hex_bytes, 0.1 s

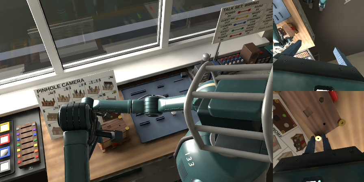R -240 1124 669, 0 100 0, 12 0 -99, 24. L -140 659 299, 0 100 0, -28 0 -96, 110. Base. Camera 1226, -1 77 63, 100 2 0

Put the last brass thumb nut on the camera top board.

7FE806800800801678BFF800800800800800800000800800800
